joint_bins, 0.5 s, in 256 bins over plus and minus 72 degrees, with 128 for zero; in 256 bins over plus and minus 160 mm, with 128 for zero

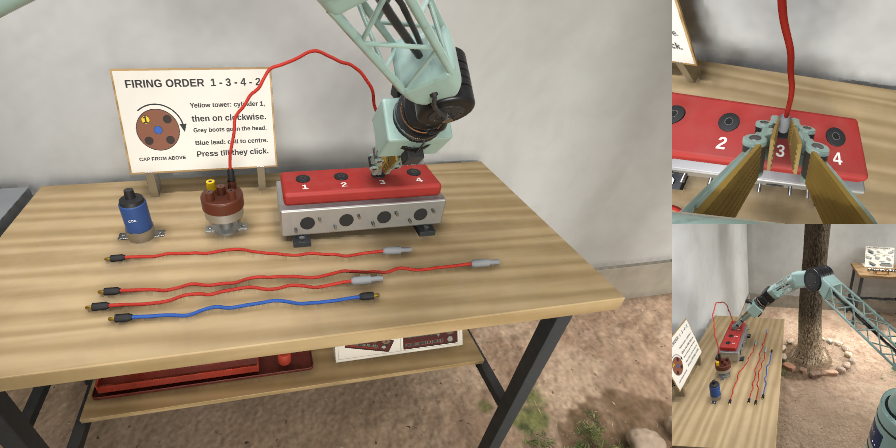R joints 49 64 60 56 38 -89, 936 -770 154, 69 -1 -72, 0 -100 1, 16. Torso joints 157. Base. Camera 149 -496 569, 80 -17 -58, -19 -98 3

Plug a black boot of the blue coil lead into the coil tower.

128 128 128 128 129 128 45 128 128 128 128
